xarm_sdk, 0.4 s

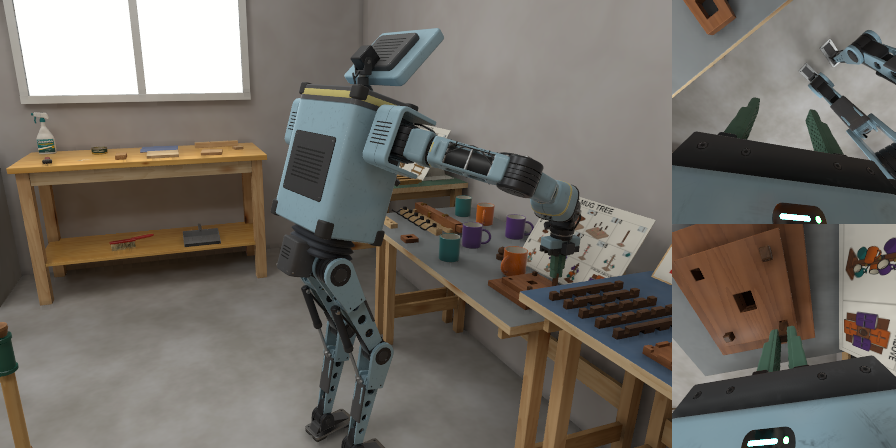R 451 -518 86, 0 0 -100, 96 -26 0, 11. L 257 170 147, 0 0 -100, -86 -51 0, 66. Base. Camera -940 -1377 706, 52 80 -29, 84 -55 0
right.set_servo_cartesian([451.5, -518.0, 85.7, 180.0, -0.1, 74.8])
right.set_gripper_position(85)
left.set_servo_cartesian([256.7, 170.1, 147.2, 179.8, 0.1, -59.5])
left.set_gripper_position(509)
base.move(0.0, 0.0, 0.0)

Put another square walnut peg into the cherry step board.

right.set_servo_cartesian([451.6, -518.0, 79.3, 179.9, -0.1, 74.7])
right.set_gripper_position(0)
base.move(0.1, 0.2, 0.0)
